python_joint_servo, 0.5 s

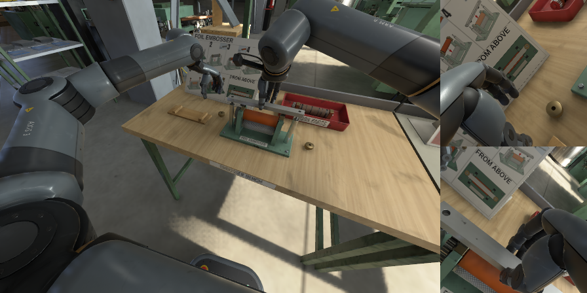R joints 96 45 -66 85 -112 87 -115, 603 6 155, 0 0 -100, 99 -10 0, 20, tips 17 27 123, 25 63 125, 6 63 125, -14 62 121. L joints 78 66 -63 86 92 -60 5, 703 223 110, 0 0 -100, -85 53 0, 56, tips 16 -10 123, 27 -83 125, 6 -83 124, -16 -83 121. Torso joints 528. Base. Camera 127 22 423, 65 19 -73, 27 -96 0
right.servo_j([1.675, 0.781, -1.147, 1.478, -1.957, 1.522, -2.005])
right.gripper.move(0.020)
right.move_thumb(0.017, 0.027, 0.123)
right.move_index(0.025, 0.063, 0.125)
right.move_middle(0.006, 0.063, 0.125)
right.move_ring(-0.014, 0.062, 0.121)
left.servo_j([1.357, 1.159, -1.098, 1.500, 1.604, -1.050, 0.091])
left.gripper.move(0.056)
left.move_thumb(0.016, -0.010, 0.123)
left.move_index(0.027, -0.083, 0.125)
left.move_middle(0.006, -0.083, 0.124)
left.move_ring(-0.016, -0.083, 0.121)
torso.move(0.528)
base.move(0.000, 0.000, 0.000)

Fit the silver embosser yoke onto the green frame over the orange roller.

right.servo_j([1.658, 0.782, -1.157, 1.494, -1.970, 1.508, -1.990])
right.gripper.move(0.005)
right.move_thumb(0.020, 0.060, 0.110)
right.move_index(0.023, 0.043, 0.117)
right.move_middle(0.006, 0.053, 0.121)
right.move_ring(-0.014, 0.057, 0.119)
left.servo_j([1.357, 1.160, -1.098, 1.501, 1.603, -1.049, 0.092])
